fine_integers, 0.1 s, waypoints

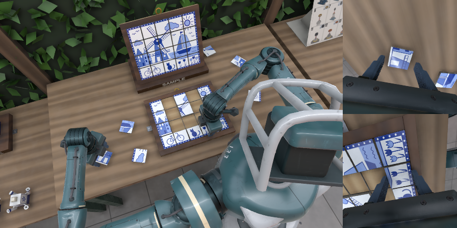R 284 -1 29, 0 -1 -100, -99 16 -1, 54. L 381 436 38, 0 0 -100, 71 -71 0, 69. Base. Camera 37 261 864, 40 -17 -90, -46 -89 -4
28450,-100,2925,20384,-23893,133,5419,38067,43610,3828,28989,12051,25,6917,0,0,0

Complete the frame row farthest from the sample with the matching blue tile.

28348,-82,2772,20374,-23899,133,6751,38142,43645,3842,28989,12051,25,6917,1,-13,2
